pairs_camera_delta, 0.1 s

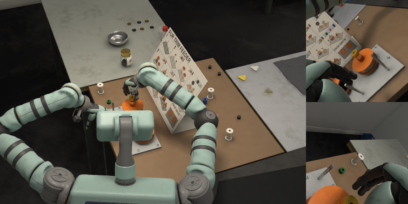R -91 -23 1947, -1 73 68, -65 -52 56, 46, tips 13 10 104, 18 69 106, 4 69 105. L -210 87 1809, 0 73 68, -92 27 -29, 81, tips 13 11 103, 18 -89 104, 4 -89 106. Base. Camera 1428, 0 -73 -68

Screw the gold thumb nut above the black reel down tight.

R: position x=-11 y=-4 z=+6 rotation rx=-0.1 ry=-0.7 rz=-0.7 grip=-10 thumb thumb_x=+0 thumb_y=+0 thumb_z=+0 index index_x=+0 index_y=+1 index_z=+0 middle middle_x=+0 middle_y=+1 middle_z=+0 | L: position x=+0 y=+0 z=+0 thumb thumb_x=+0 thumb_y=+0 thumb_z=+0 index index_x=+0 index_y=+1 index_z=+0 middle middle_x=+0 middle_y=+0 middle_z=+0 | base forward=+0 left=+0 turn_left=+0.0
